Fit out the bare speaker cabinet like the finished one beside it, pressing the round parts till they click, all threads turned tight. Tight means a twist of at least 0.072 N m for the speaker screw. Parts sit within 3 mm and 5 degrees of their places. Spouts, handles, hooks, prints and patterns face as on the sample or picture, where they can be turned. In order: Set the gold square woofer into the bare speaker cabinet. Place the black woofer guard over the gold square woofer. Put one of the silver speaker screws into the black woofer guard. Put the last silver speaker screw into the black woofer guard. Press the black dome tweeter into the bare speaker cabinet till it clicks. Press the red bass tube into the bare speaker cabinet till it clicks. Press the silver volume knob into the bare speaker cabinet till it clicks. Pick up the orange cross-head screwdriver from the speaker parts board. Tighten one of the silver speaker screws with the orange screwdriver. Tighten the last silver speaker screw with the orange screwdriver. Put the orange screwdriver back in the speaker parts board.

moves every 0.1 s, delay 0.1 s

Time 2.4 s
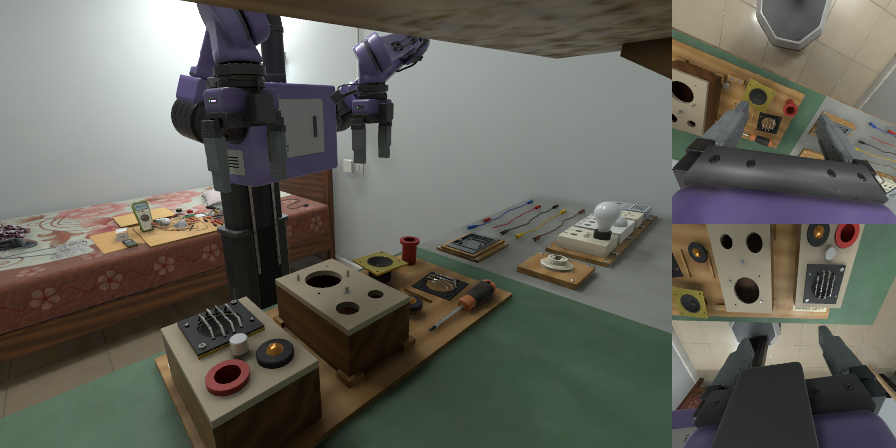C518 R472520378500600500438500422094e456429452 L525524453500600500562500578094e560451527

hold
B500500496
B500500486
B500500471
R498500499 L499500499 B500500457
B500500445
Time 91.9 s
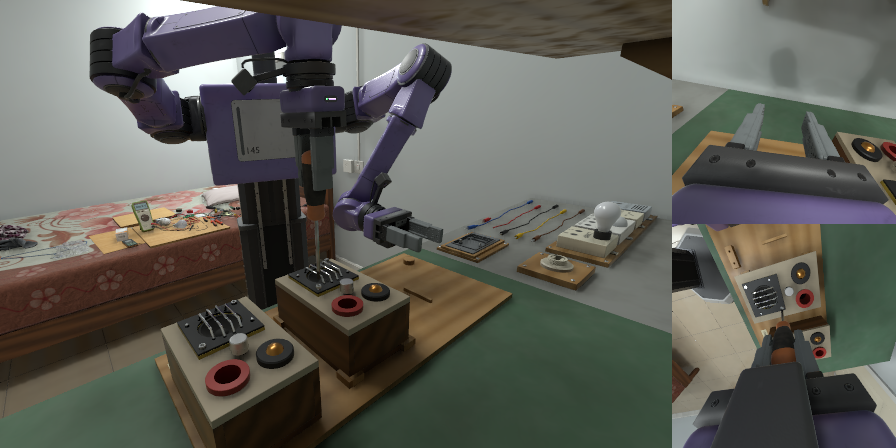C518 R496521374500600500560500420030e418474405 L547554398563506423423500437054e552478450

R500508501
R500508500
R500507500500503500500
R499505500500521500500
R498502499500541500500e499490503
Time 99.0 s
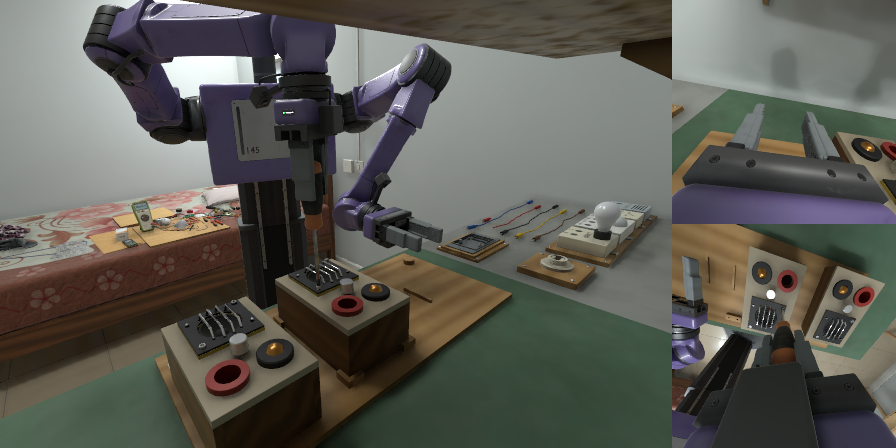C518 R495525374500600500451500413030e418466408 L546554399563506423423500437054e552478450

R498501502500568500500
R499501502500568500500e506484511
R499501502501568501500
R500501502501568501500
R500501502501568500500e510484515
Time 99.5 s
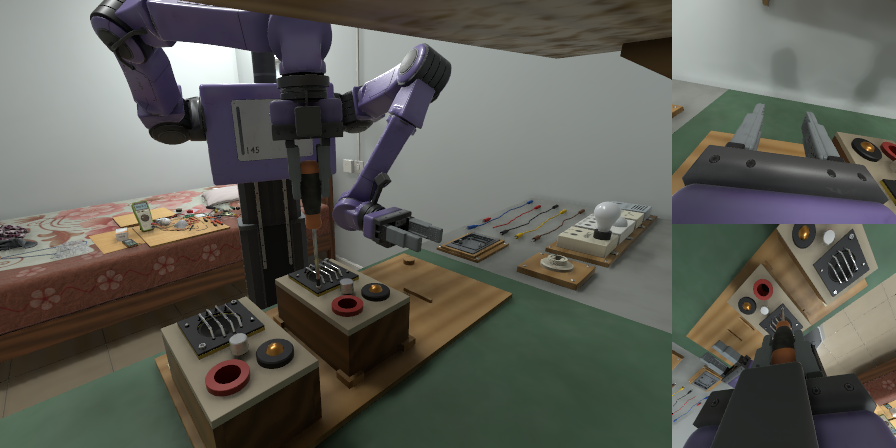C518 R494525374500600500400500504030e421457414 L547554399563506423423500437054e552478450

R500501503500568500500
R500501503500568500500e512487516
R501501502501568501500
R502501502501568501500
R502501502501565501500e515491516
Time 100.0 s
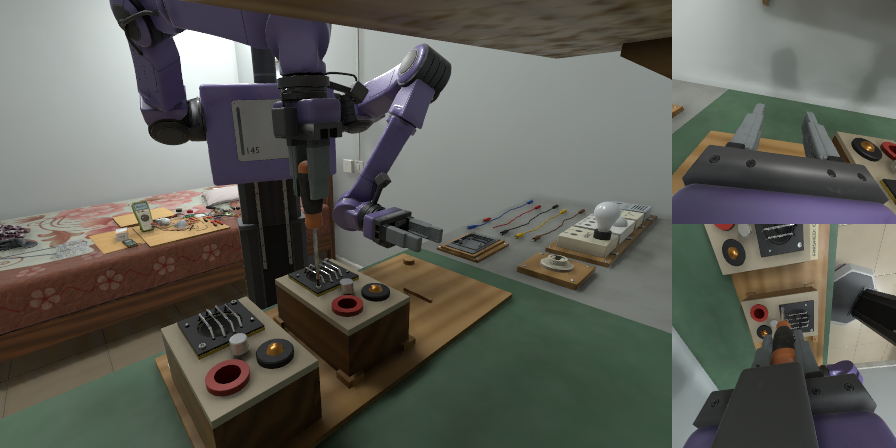C518 R495525375501600500449500586030e427451421 L547554398563506423423500437054e552478450

R501501502500546501500
R500501501500525500500
hold
R500501500
hold
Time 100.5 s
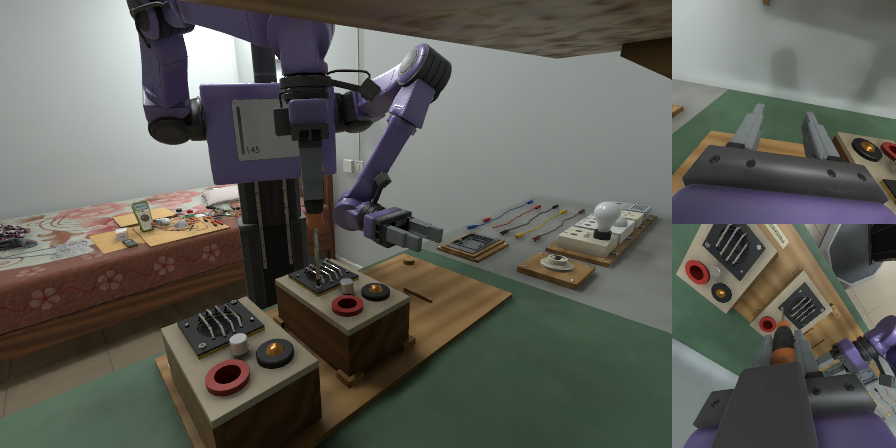C518 R495525375501600500489500599030e429449424 L547554398563506423423500437054e552478450

hold
R500497501
R500494500501495500500
R500493500501477500500
R499495500500456500500
R499498500500440500500e486509484
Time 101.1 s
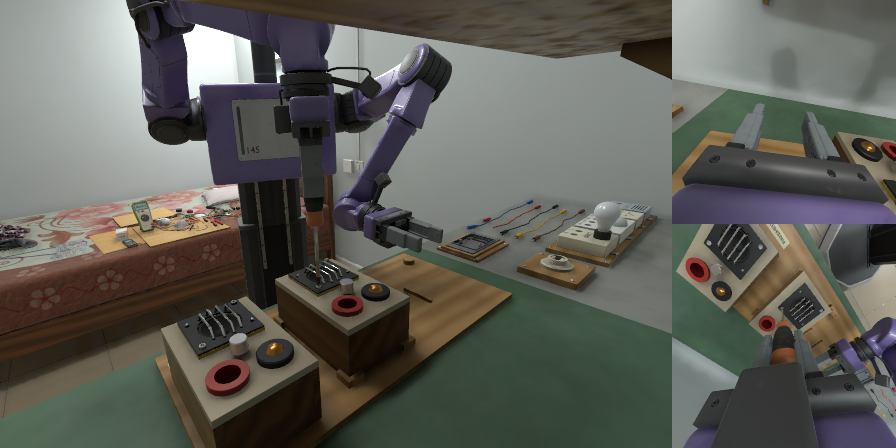C518 R495524375500600500482500598030e429449424 L547554398563506423423500437054e552478450

R498499499500433500500
R499500498500432500500
R499499497500432500500e487515482
R500500498500432500500
R500499498500432500500
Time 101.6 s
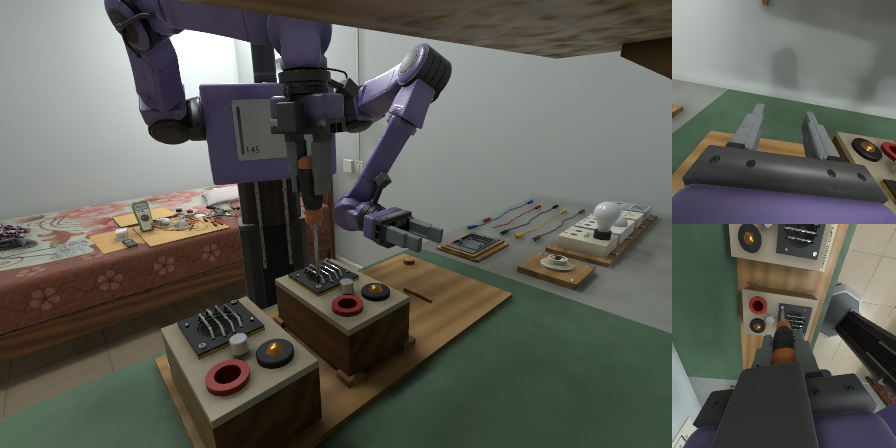C518 R494523375500600500410500544030e423454417 L547554398563506423423500437054e552477450

R500500499500432500500e490518485
R500500499500432500500
R501500499500432500500
R501500498500432500500e494520487
R502500499500432500500
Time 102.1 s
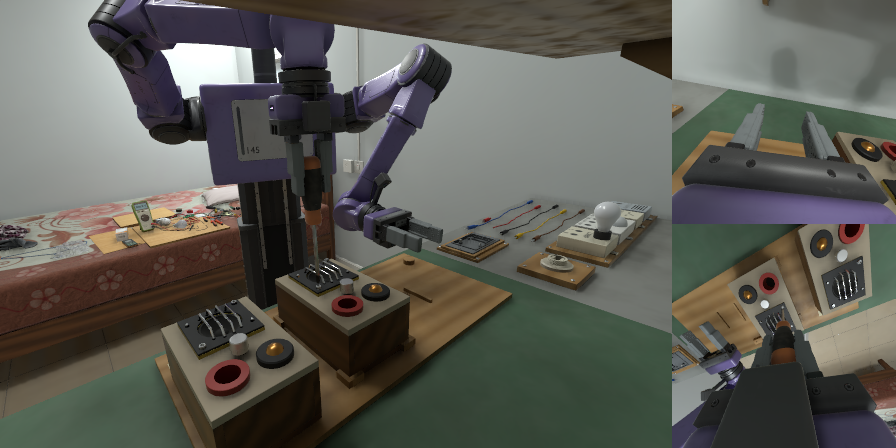C518 R495523374500600500414500449030e420461411 L547554398563506423423500437054e552478450

R501500499500432499500
R501499500500432500500e497519490
R502499501500432500500
R502500501500432500500
R502500501500432500500e499519493
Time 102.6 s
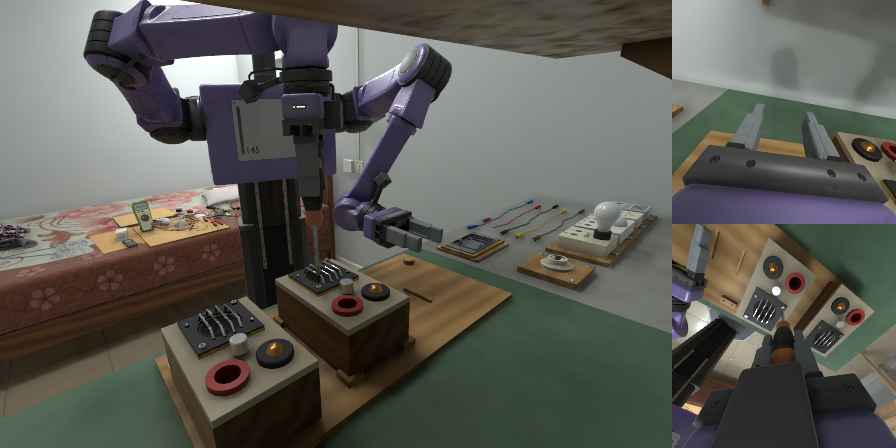C518 R495523374500600500506500400030e418470406 L547554398563506423423500437054e552478450

R501500501500432500500
R501500502500432500500e500522493
R501500502500432499500
R501500502500432499500e500522494
R500500502500432500500
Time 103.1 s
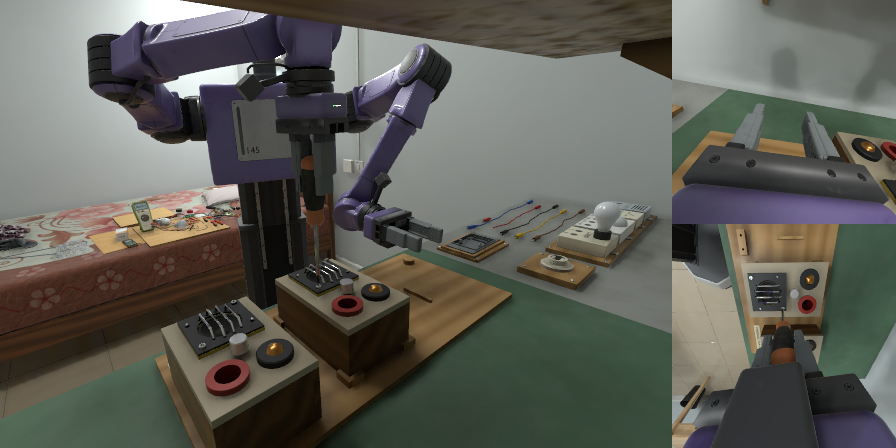C518 R496523374500600500582500443030e418477403 L547554398563506423423500437054e552478450

R500500502500436500500e502520496
R500503502500454500500
R500507501500479500500
R500507500500514500500
R500504499500542500500e497490502
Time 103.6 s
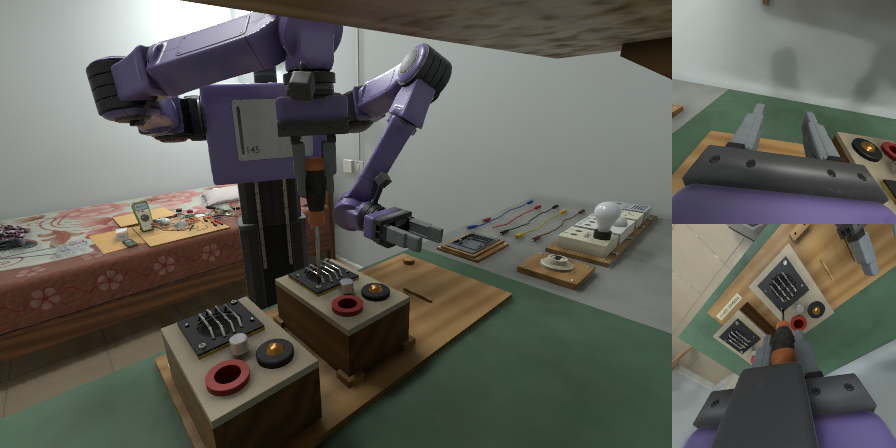C518 R496524375500600500599500517030e418484402 L547554398563506423423500437054e552477450

R500504498500560500500e497485503
R500504497500567500500e500484503
R500504497501569500500e499482504
R499504497500570500500e500482504
R499504497500570500500e498480506
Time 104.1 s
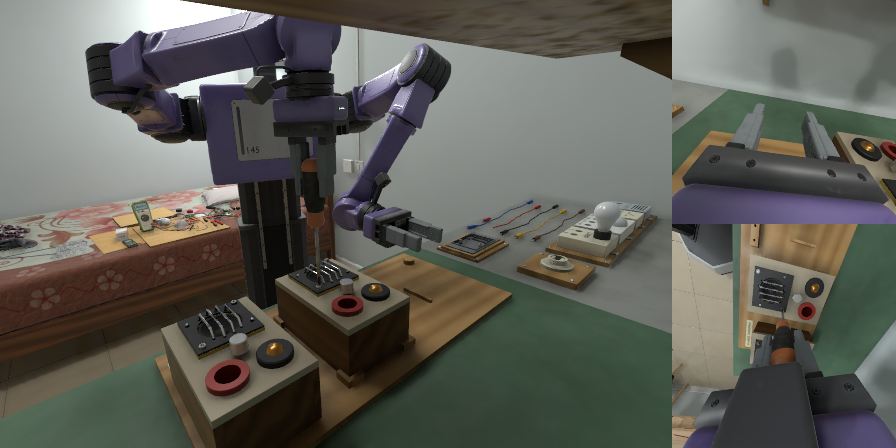C518 R496524374500600501578500437030e417477403 L546554399563506423423500437054e552478450

R499504497500570501500e500481507
R499504497500570501500e502482507
R498504498500570501500e502482507
R498504499500569501500e501481508
R498504499499569501500e503481509
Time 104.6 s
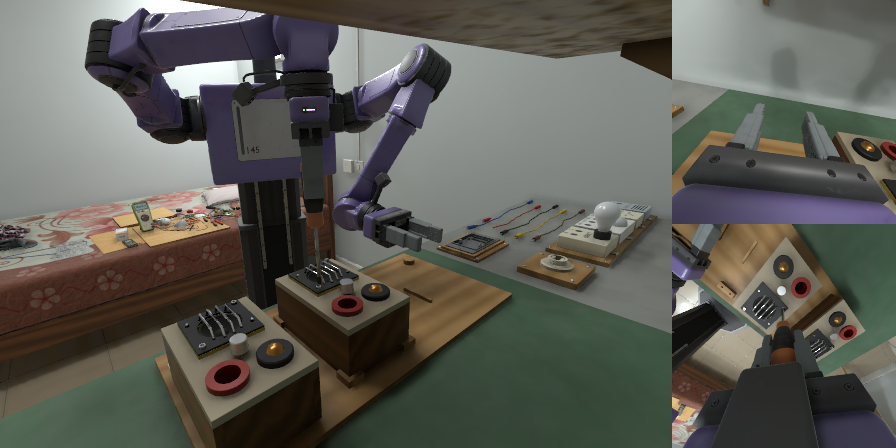C518 R495524374501600501489501401030e417469406 L547554399563506423423500437054e552478450

R498504499500570501500e504480511
R498504500500570501500e505481511
R498504500500570501500e506481512
R498504501501570502500e508481514
R498504501501570501500e509482514
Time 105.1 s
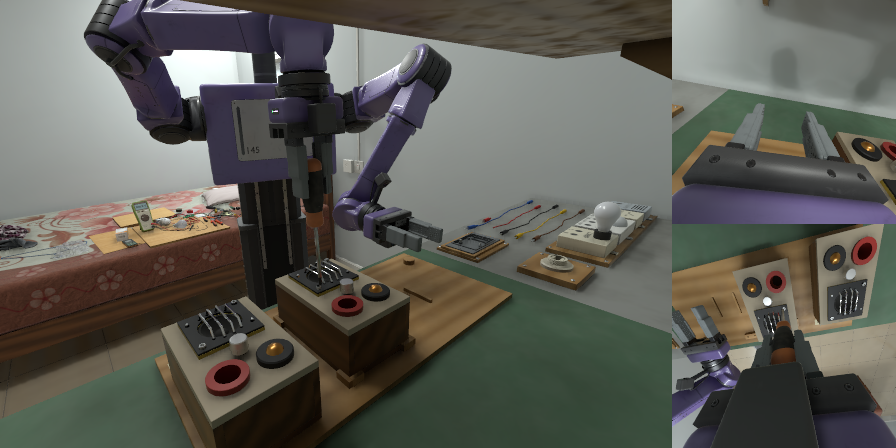C518 R495524374501600500416501446030e418462410 L547554399563506423423500437054e552478450

R498504501501570501500e510483515
R499504502501569501500e511484516
R499504502502570501500e513485516
R499504502502570501500e515486517
R500504502502570501500e516488517
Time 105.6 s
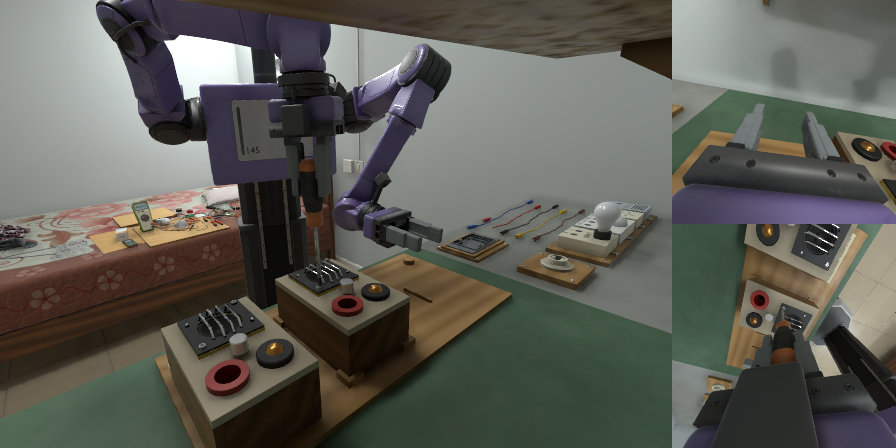C518 R495524375502600499414502550030e423453417 L547554399563506423423500437054e552478450

R500504502501570502500e517490517
R500504502501566502500e519490519
R501502500501547501500e515492516
R500502500501526500500
hold
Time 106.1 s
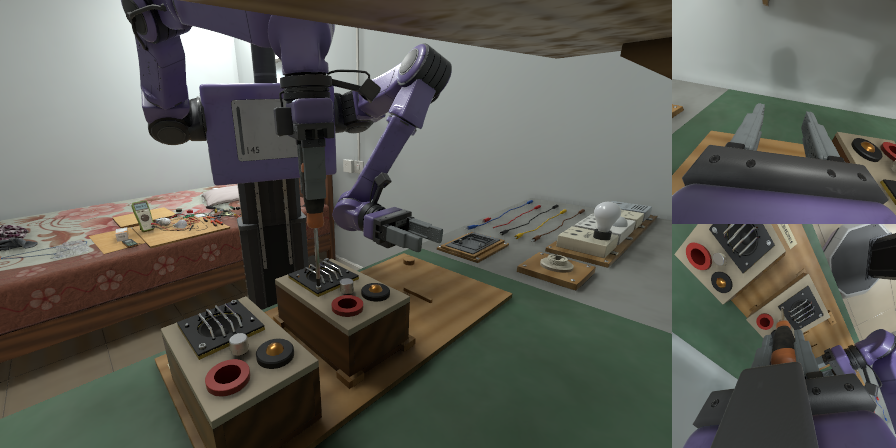C518 R495525375501600500483500599030e429449424 L547554399563506423423500437054e552478450

hold
hold
R500498500
R499495500501497501500
R499494500500478501500
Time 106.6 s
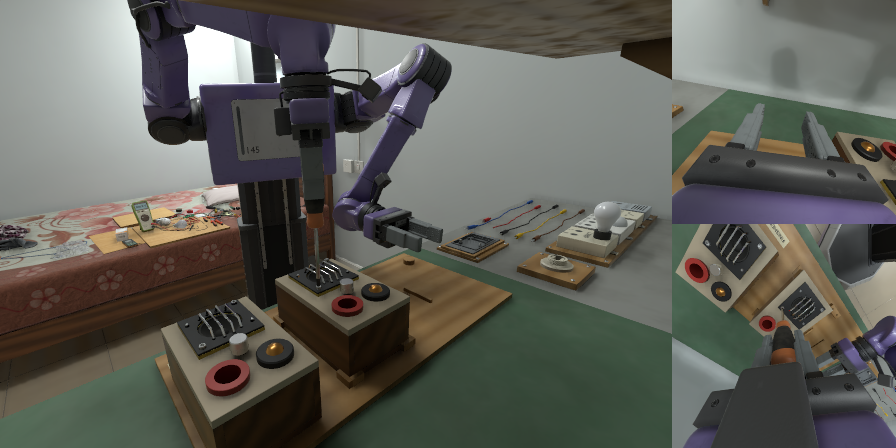C518 R495525375501600500487500599030e430449424 L547554398563506423423500437054e552478450

R498495500500457500500
R498498499500441499500e485509484
R498499498500434500500
R499500498500433500500
R499500498500432500500e487514482
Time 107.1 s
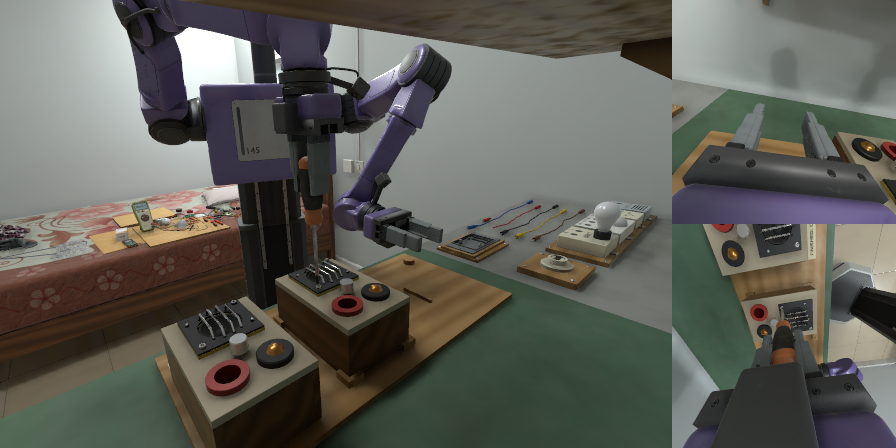C518 R494523375500600500427500569030e426451420 L546554398563506423423500437054e552478450

R500500499500432500500
R500500498500432500500e488517482
R500500498500432500500
R500500498500432500500
R501500499500432500500e493519486
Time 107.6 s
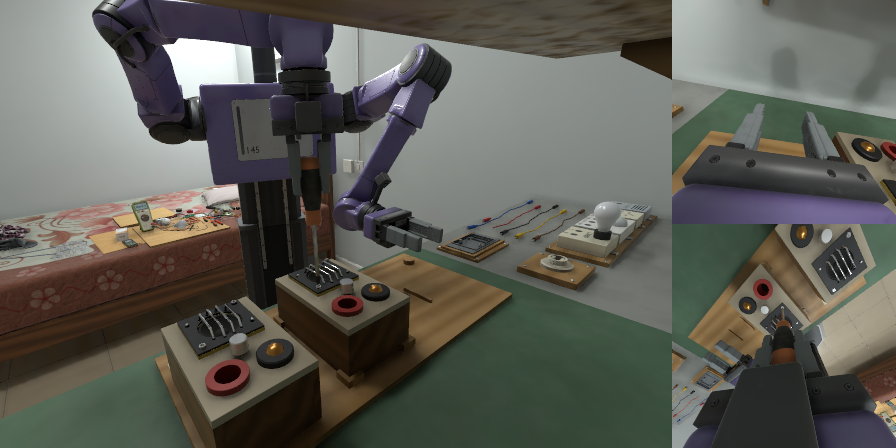C518 R494523374500600500403500476030e421458413 L547554398563506423423500437054e552477450

R501499499500432500500
R502499499500432500500
R502499499500432500500e496520489
R502500500500432499500
R502500500500432500500
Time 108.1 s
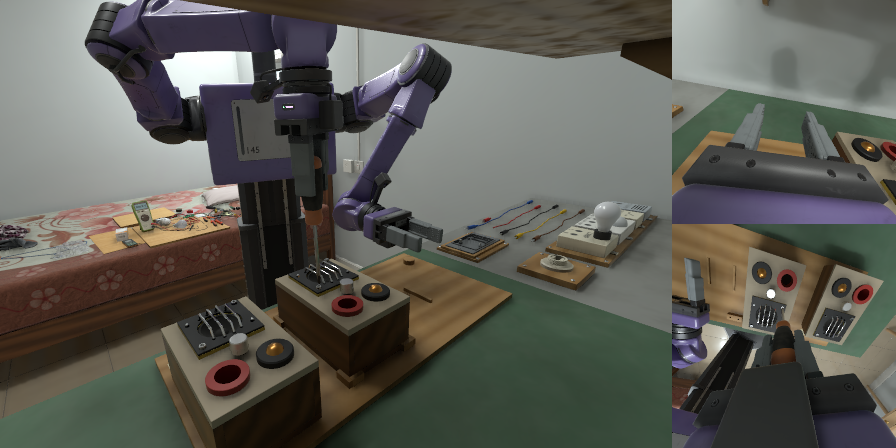C518 R495523374500600500467500406030e419465408 L547554398563506423423500437054e552478450

R501500501500432500500e498520491
R501500501500432500500
R501500502500432500500
R502500501500432500500e501520494
R501500502500432500500
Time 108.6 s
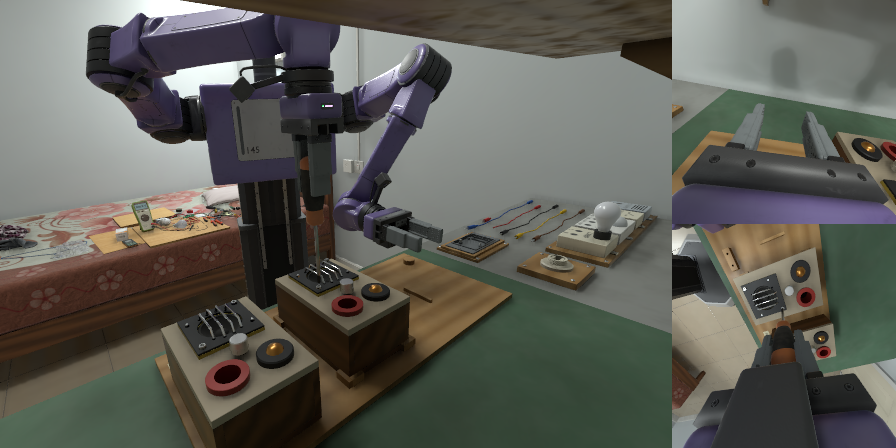C518 R496523374500600500561500421030e418473405 L547554398563506423423500437054e552478450

R501500502500432500500e501523494
R500500502500432499500
R500501502500436499500
R499504501500454500500
R500507501500479500500
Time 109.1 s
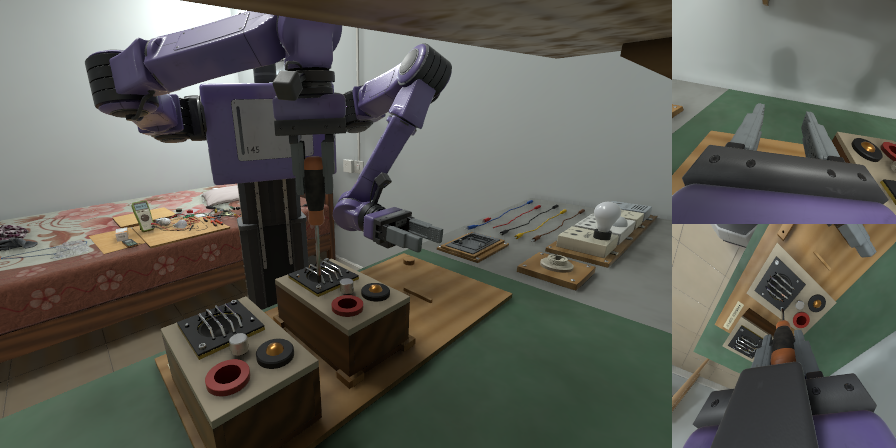C518 R496524375500600500599500512030e418483402 L547554398563506423423500437054e552478450

R500506500500514500500e501502499
R501504499500542500500e499492502
R500504498500560500500e498486503
R500504498501567500500e499482504
R500504498500569500500e498483504
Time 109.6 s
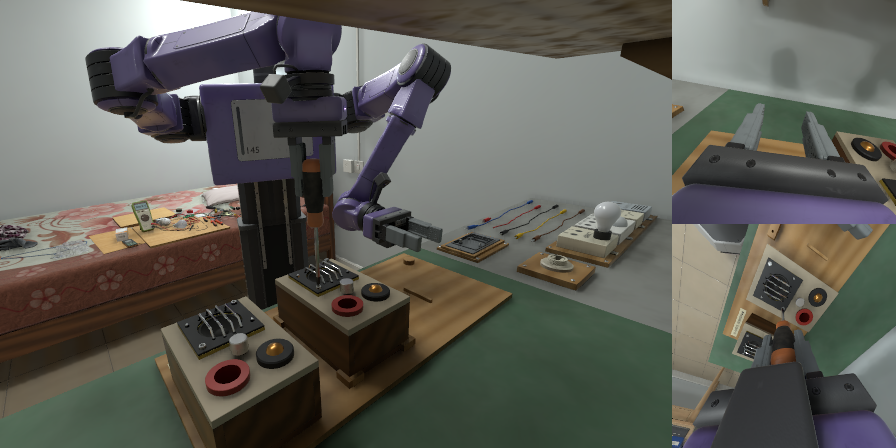C518 R496524375500600500596500472030e418481402 L546554399563506423423500437054e552478450

R500504498500570500500e499482505
R500504498500570500500e499483505
R500504498500570500500e500482506
R499504498500570500500e500482507
R499504498500570500500e501481508
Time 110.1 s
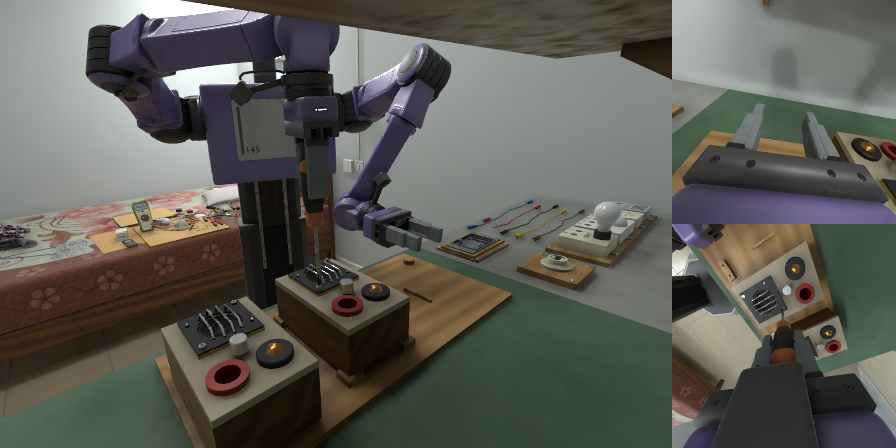C518 R495524374500600500529500404030e417473405 L546554399563506423423500437054e552478450

R499504499500570500500e501481508
R499504499500569500500e502481509
R499504500500569500500e502481510
R499504500500570500500e503481511
R499505500500570500500e505481512
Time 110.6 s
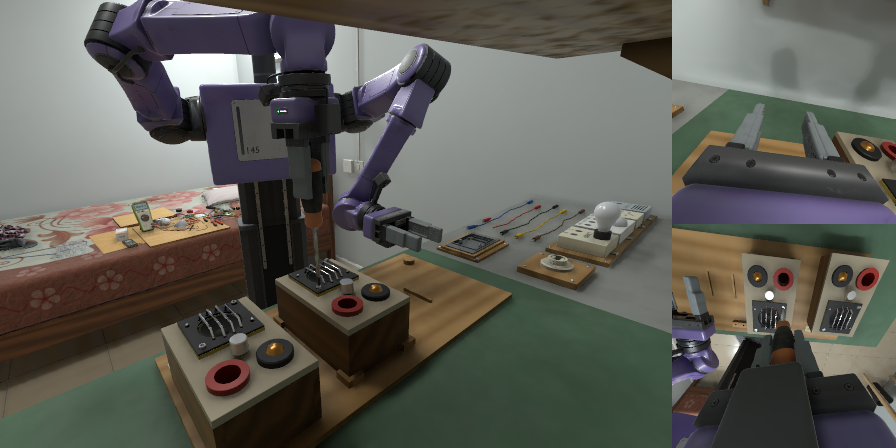C518 R495524374500600501436501423030e418465408 L546554399563506423423500437054e552478450

R499505500500570501500e507482513
R499504500500570501500e508482514
R499504501500570501500e509483514
R499504501500570501500e511483515
R500504501500570501500e513485516
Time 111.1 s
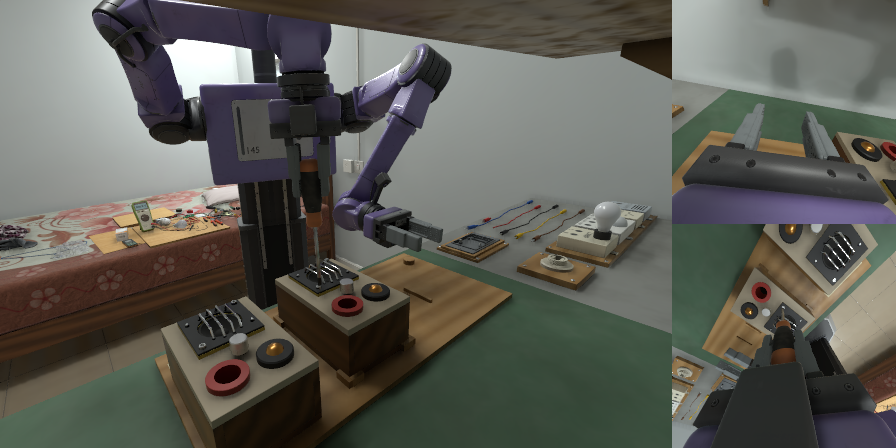C518 R495524375501600500401501513030e421457413 L547554399563506423423500437054e552478450

R500504501501570501500e515486517
R500504501501570502500e516488518
R500504501501570501500e517489518
R500505501501566501500e519490520
R500504501501547501500e516493516
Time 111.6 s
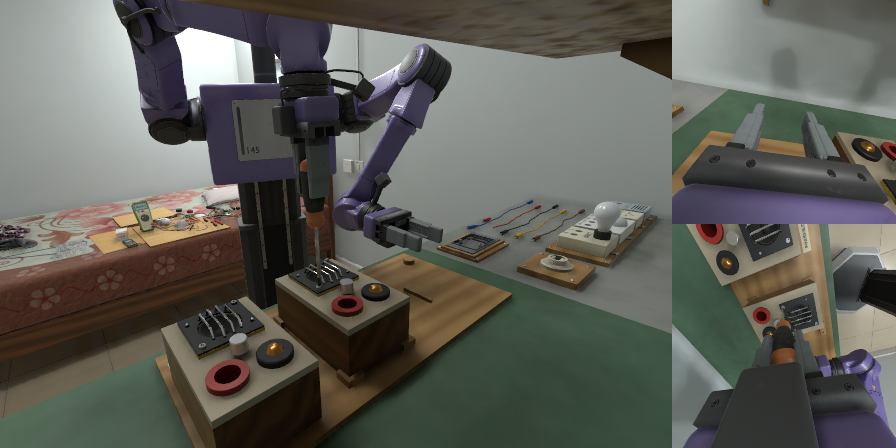C518 R495525375501600500466500594030e427450422 L547554399563506423423500437054e552478450

R500502500500526501500
hold
hold
hold
R500497500
R500494500501497501500
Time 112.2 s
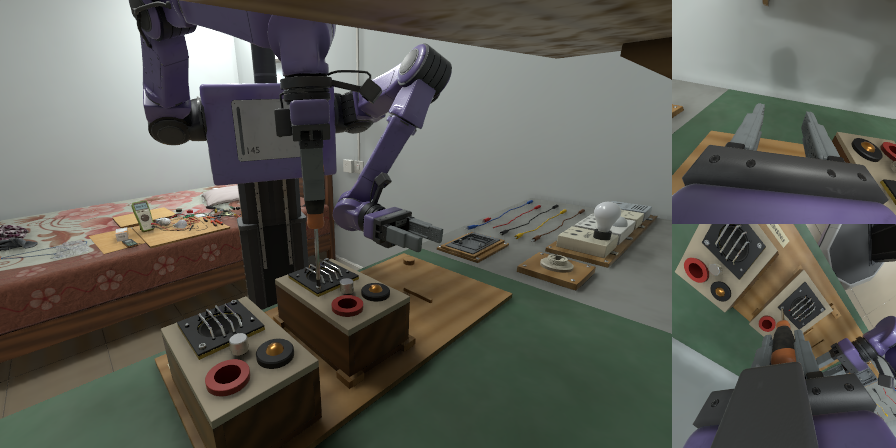C518 R495525375501600500487500599030e430449425 L547554399563506423423500437054e552478450

R500493500500478501500
R499495500500457500500
R498498500500441499500e485507484
R498499499500434500500
R498500498500432500500e485513480
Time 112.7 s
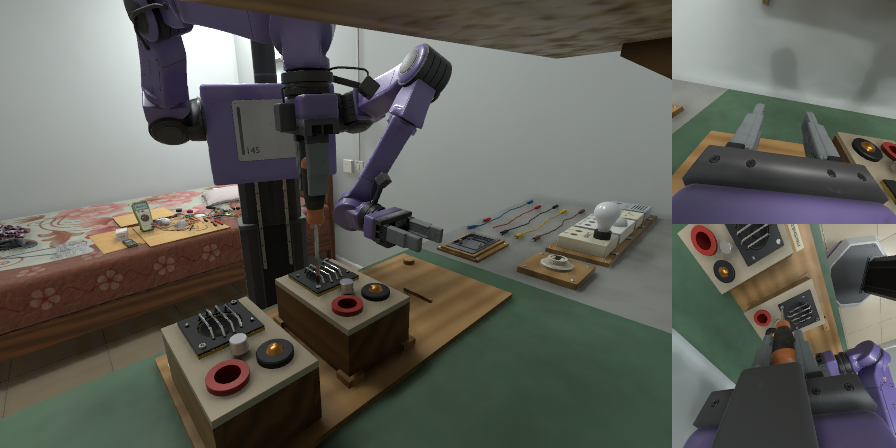C518 R495523375500600500442500582030e426451421 L547554399563506423423500437054e552477450

R499500498500432500500
R499500499500432500500
R499499499500432500500e488516483
R499499499500432500500
R500499498500432500500
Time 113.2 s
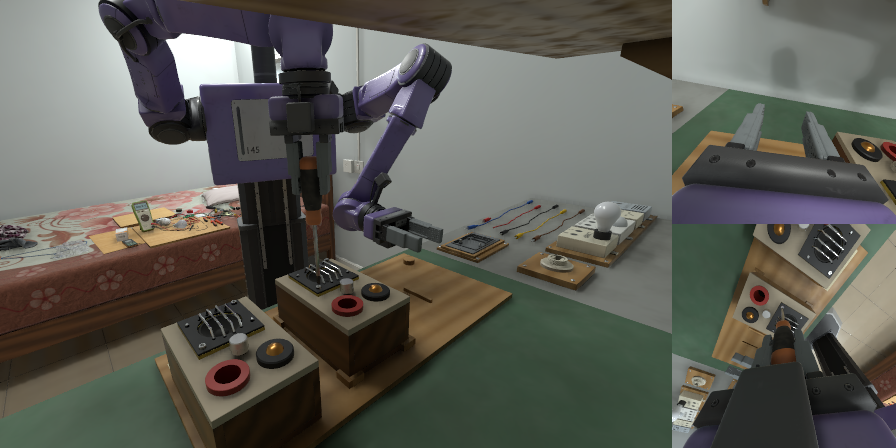C518 R494523375500600500400500506030e422456415 L547554398563506423423500437054e552477450

R501500497500432500500e493519486
R501500498500432500500
R501500499500432500500
R501500499500432500500e494520489
R501500499500432500500
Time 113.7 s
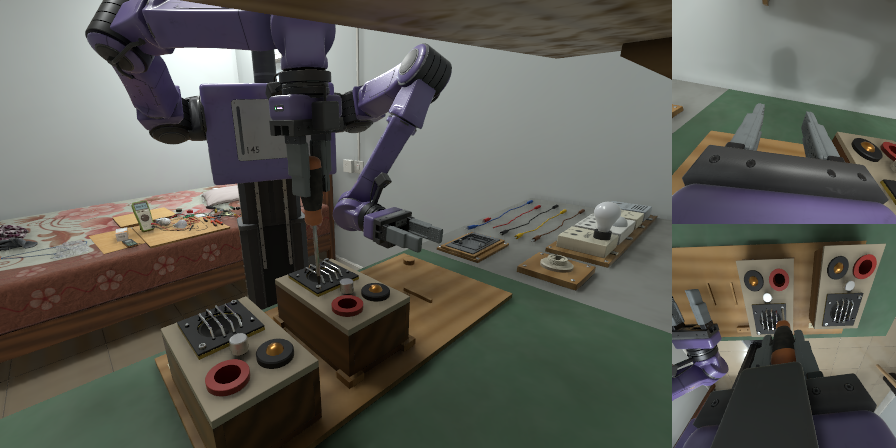C518 R495523374500600500441500419030e419463409 L547554398563506423423500437054e552477450

R501500499500432500500e498522489
R502500500500432500500
R502500500500432500500
R502500501500432500500e500520493
R502500501500432500500
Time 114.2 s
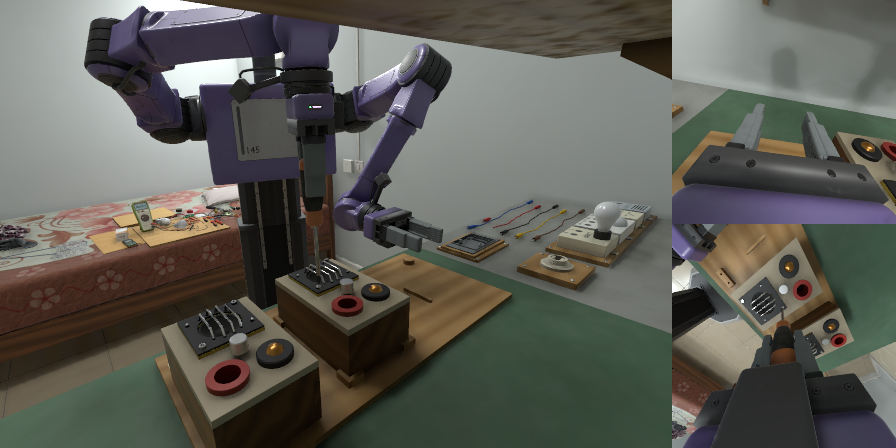C518 R495523374500600500545500410030e418473405 L547554398563506423423500437054e552477450

R501500502500432499500e500522493
R501500502500432499500
R501500502500432499500e500521495
R501500502500436500500
R500504501500454500500
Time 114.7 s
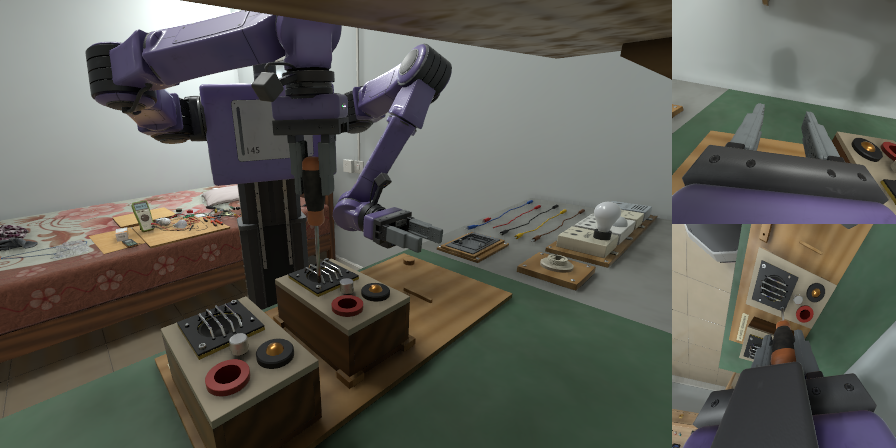C518 R496523374500600500598500479030e418480403 L547554398563506423423500437054e552478450

R500507501500479500500
R500506500500514500500e499503499
R500503499500542500500
R499502499501560500500
R499501499501566500500e498481504
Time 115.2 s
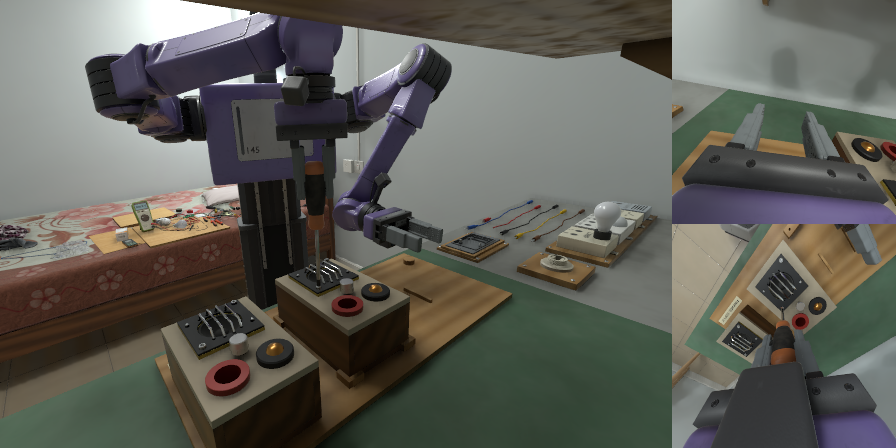C518 R496525374500600500599500490030e418481402 L546554398563506423423500437054e552478450

R499501499500568500500
R499501499501568500500e500482505
R499501500501568500500
R499501500501568500500e500483506
R499501501501568500500
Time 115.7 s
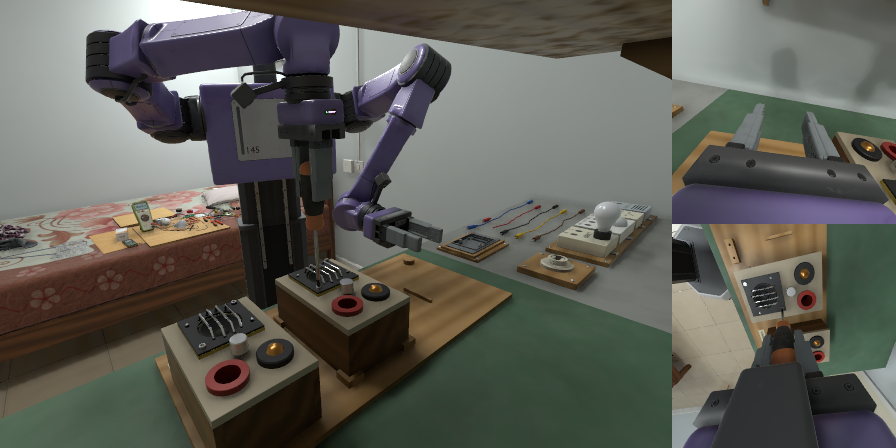C518 R495525374500600500546500411030e417473405 L546554399563506423423500437054e552478450

R499501501501568500500e501483507
R499501501501568500500
R499501501501568500500
R499501501500568500500e503482510
R499501502500568500500
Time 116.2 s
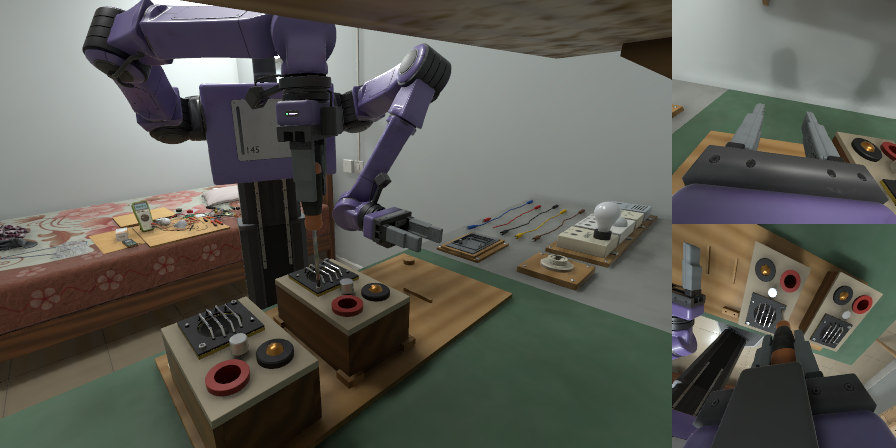C518 R495525374500600500460500409030e418466408 L546554399563506423423500437054e552478450

R500501502500568500500
R500501502501568500500e507483513
R500501502501568500500
R501501502501568500500e509485514
R501501502500568500500
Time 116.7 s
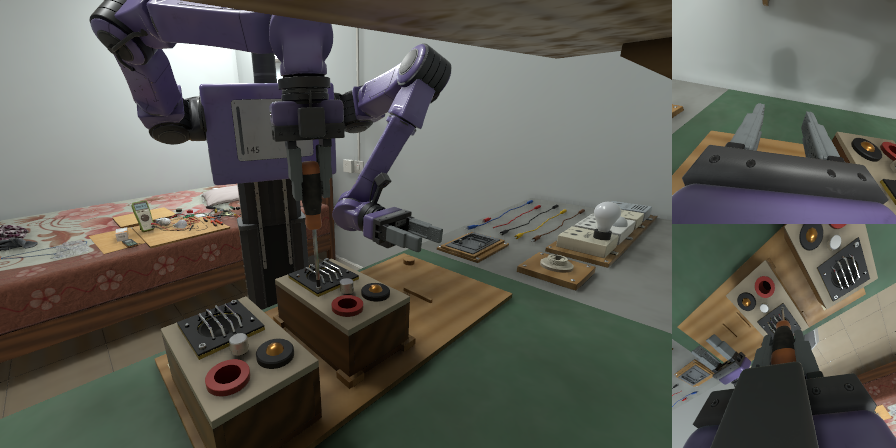C518 R494525375500600500401500484030e421458413 L546554399563506423423500437054e552478450

R501501502500568500500e512486515
R501501502500568500500
R501501501501568500500
R502501501501568500500e515490517
R502501501501565501500
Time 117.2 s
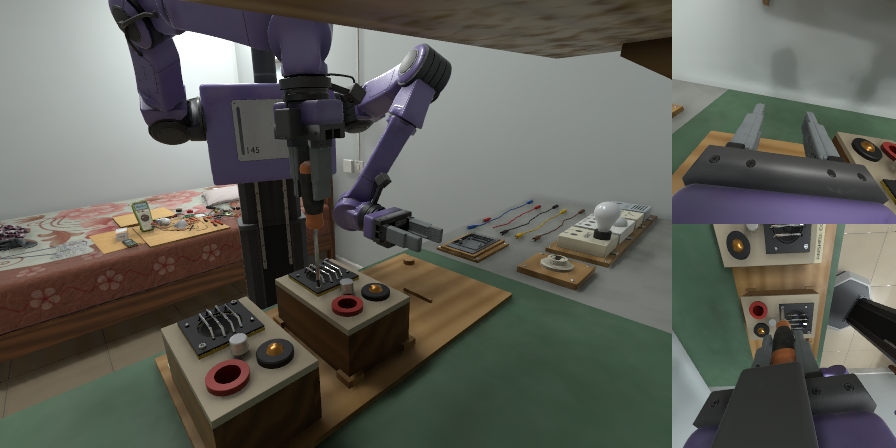C518 R495525375501600500441500581030e427451421 L547554398563506423423500437054e552478450

R502501501500546501500
R501501501500525501500
hold
hold
hold
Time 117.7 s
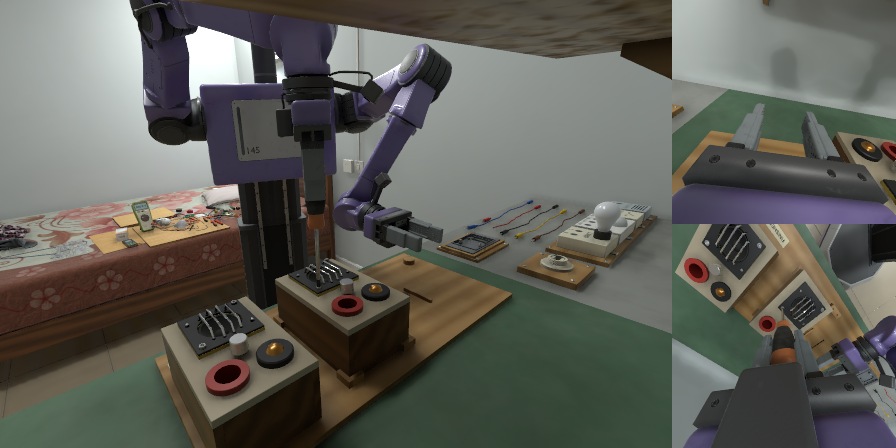C518 R495525375500600499488501599030e430449424 L547554399563506423423500437054e552478450

hold
R500497500
R500494500501495500500
R500493500501477500500
R499495500500456500500e488505487
R498498500500440500500e484508483
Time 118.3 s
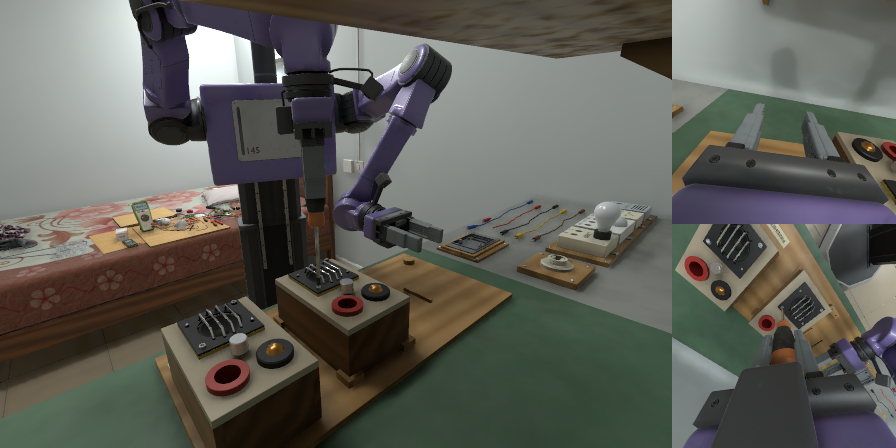C518 R496524375500600500476500597030e429450423 L547554398563506423423500437054e552478450

R497499500500434500500
R498500499500432500500
R498500499500432500500e486514482
R499500499500432500500
R499499499500432500500
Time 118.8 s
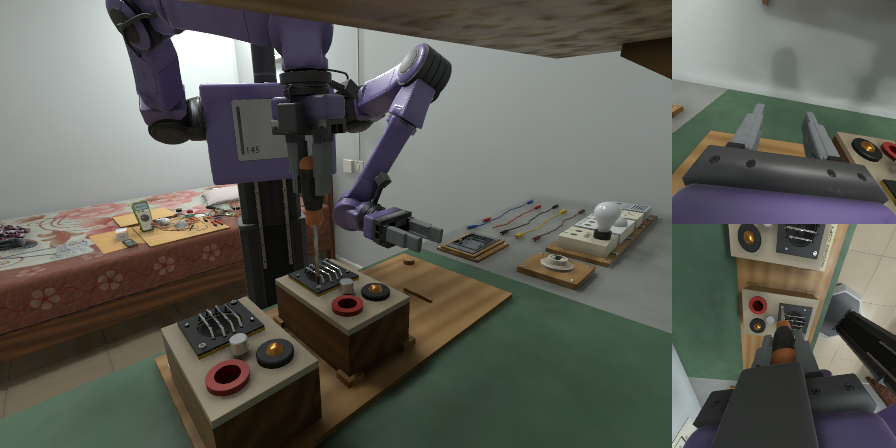C518 R495524375500600500406500535030e422455416 L547554398563506423423500437054e552478450

R499499498500432500500e490518484
R500500498500432500500
R500500498500432500500
R500500498500432500500e493520487
R501500499500432500500
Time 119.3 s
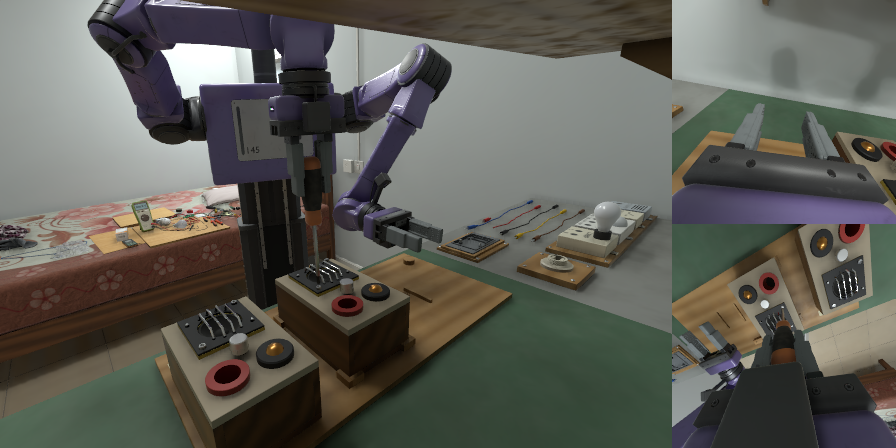C518 R494524374500600500414500449030e419461411 L547554398563506423423500437054e552478450

R501500499500432500500
R502500499500432500500e497520490
R502499499500432500500
R501500500500432500500
R501500500500432500500e499520492
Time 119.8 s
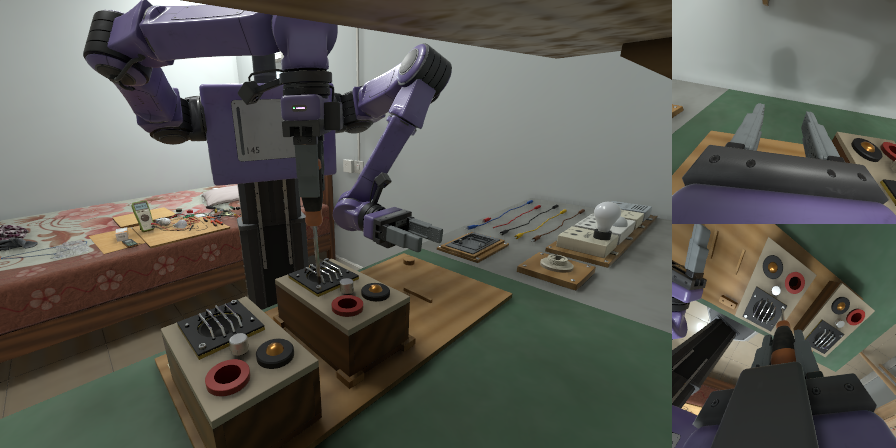C518 R495523374500600500506500400030e418470406 L547554398563506423423500437054e552478450

R502500501500432500500
R502500501500432500500e501522493
R502500501500432500500
R501500501500432500500e501520495
R501500501500432500500
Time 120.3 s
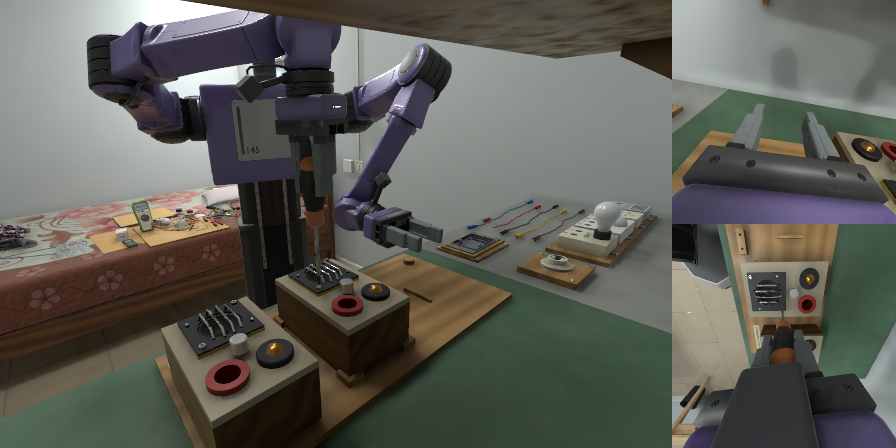C518 R496524374500600500582500442030e418477403 L547554398563506423423500437054e552478450

R501500502500436499500e503521495
R500503502500454500500
R500507501500479500500
R499507499500513500500
R500504499500541500500e497491502
